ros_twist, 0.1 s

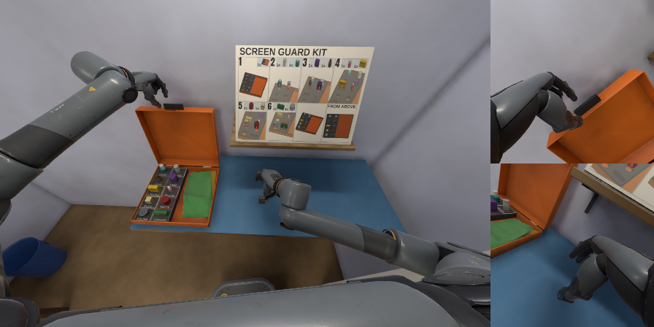R 469 -103 146, 13 20 -97, 99 8 14, 70, tips 17 3 124, 27 90 125, 6 90 125, -16 90 121. L 735 261 402, 30 -8 -95, -92 24 -31, 19, tips 17 -22 124, 26 -71 125, 6 -44 75, -13 -40 67. Base. Head -5 50. Camera 127 -7 718, 64 -6 -77, -9 -100 0

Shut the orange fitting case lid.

right_twist: {linear: {x: 0.000, y: 0.000, z: 0.000}, angular: {x: 0.00, y: 0.00, z: 0.00}}
right_gripper: {position: 0.070}
right_thumb: {thumb_x: 0.000, thumb_y: 0.000, thumb_z: 0.000}
right_index: {index_x: 0.000, index_y: 0.000, index_z: 0.000}
right_middle: {middle_x: 0.000, middle_y: 0.000, middle_z: 0.000}
right_ring: {ring_x: 0.000, ring_y: 0.000, ring_z: 0.000}
left_twist: {linear: {x: 0.065, y: -0.012, z: -0.015}, angular: {x: 0.05, y: 0.21, z: -0.01}}
left_gripper: {position: 0.019}
left_thumb: {thumb_x: 0.000, thumb_y: 0.000, thumb_z: 0.000}
left_index: {index_x: 0.000, index_y: 0.000, index_z: 0.000}
left_middle: {middle_x: 0.000, middle_y: 0.000, middle_z: 0.000}
left_ring: {ring_x: 0.000, ring_y: 0.000, ring_z: 0.000}
cmd_vel: {linear: {x: 0.000, y: 0.000}, angular: {z: 0.00}}
head: {pan: 0.00, tilt: 0.00}
